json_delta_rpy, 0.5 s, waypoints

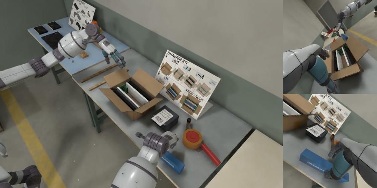R 772 -490 91, 0 2 -100, 99 13 0, 58, tips 22 19 153, 30 97 155, 6 98 154. L 892 136 224, 16 -23 -96, -18 95 -25, 119, tips 21 14 152, 30 -130 153, 6 -130 154. Base. Camera 361 -809 1009, 44 55 -71, 78 -63 0

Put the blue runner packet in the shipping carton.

{"right": {"position": {"x": -0.7, "y": 0.7, "z": -30.4}, "rotation": {"roll": 0.0, "pitch": 0.0, "yaw": 0.5}, "grip": 0.48, "thumb": {"thumb_x": 0.0, "thumb_y": 0.3, "thumb_z": 0.0}, "index": {"index_x": 0.0, "index_y": 0.2, "index_z": 0.0}, "middle": {"middle_x": 0.0, "middle_y": -0.7, "middle_z": 0.3}}, "left": {"position": {"x": -0.1, "y": -0.1, "z": -0.1}, "thumb": {"thumb_x": 0.1, "thumb_y": -0.8, "thumb_z": 0.3}, "index": {"index_x": 0.0, "index_y": 0.4, "index_z": -0.1}, "middle": {"middle_x": 0.0, "middle_y": 0.2, "middle_z": 0.0}}, "base": {"forward": 0.1, "left": 0.0, "turn_left": 0.0}}
